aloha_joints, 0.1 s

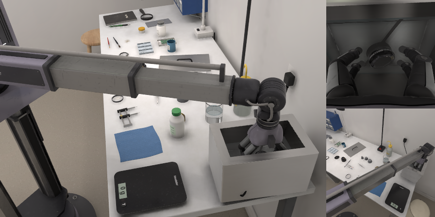R joints -18 249 249 0 -90 -23, 981 298 99, 0 0 -100, 76 65 0, 80, tips 18 -48 147, 18 48 147, -18 48 147, -18 -48 146. Torso joints 795. Camera 1166 -395 854, -49 62 -62, 82 57 -7
[-0.311, 0.249, 0.249, -0.003, -1.572, -0.398, 0.64, 0.018, -0.048, 0.147, 0.018, 0.048, 0.147, -0.018, 0.048, 0.147, -0.018, -0.048, 0.146, 0.795]

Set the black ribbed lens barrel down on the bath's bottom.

[-0.311, 0.249, 0.249, -0.003, -1.572, -0.398, 0.48, 0.018, -0.037, 0.147, 0.018, 0.037, 0.147, -0.018, 0.037, 0.147, -0.018, -0.037, 0.146, 0.795]
